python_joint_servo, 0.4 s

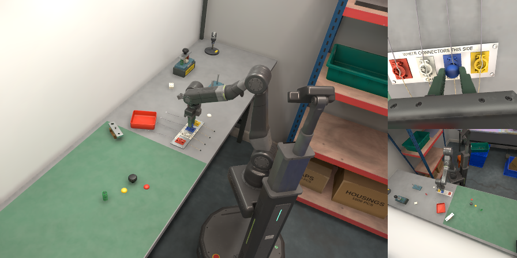R joints -56 23 92 0 65 6, 354 318 51, 0 0 -100, 77 -64 0, 26. Torso joints 397. Base. Camera -987 702 1228, 72 -22 -66, -22 -97 8
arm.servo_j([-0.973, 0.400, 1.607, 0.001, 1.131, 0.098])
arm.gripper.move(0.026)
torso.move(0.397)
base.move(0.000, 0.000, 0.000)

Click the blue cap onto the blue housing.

arm.servo_j([-0.971, 0.408, 1.614, 0.001, 1.116, 0.095])
arm.gripper.move(0.000)
